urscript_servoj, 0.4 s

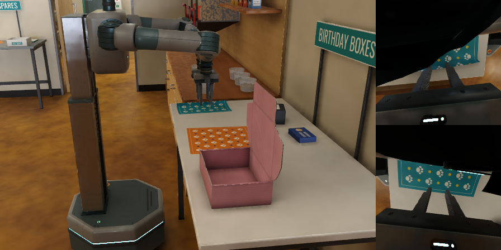R joints 87 14 -109 101 83 -71 -4, 539 1 853, 0 0 -100, 100 3 0, 45. L joints 86 28 -108 109 80 -73 -5, 535 102 857, 0 0 -100, -100 -4 0, 45. Torso joints 744. Base. Camera 242 -1934 1474, 9 93 -36, 99 -11 -1
servoj([1.5213, 0.2465, -1.9086, 1.7561, 1.4509, -1.2402, -0.0640]) # right
rq_move(166) # right
servoj([1.5060, 0.4919, -1.8842, 1.9041, 1.3971, -1.2665, -0.0857]) # left
rq_move(166) # left
set_torso([0.744])
set_base([0.000, 0.000, 0.0000])

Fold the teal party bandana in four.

servoj([1.4956, 0.2517, -1.9214, 1.7542, 1.4193, -1.2255, -0.0534]) # right
servoj([1.4302, 0.4682, -1.9093, 1.8543, 1.3232, -1.2255, -0.0885]) # left
set_base([0.000, 0.000, 0.0003])
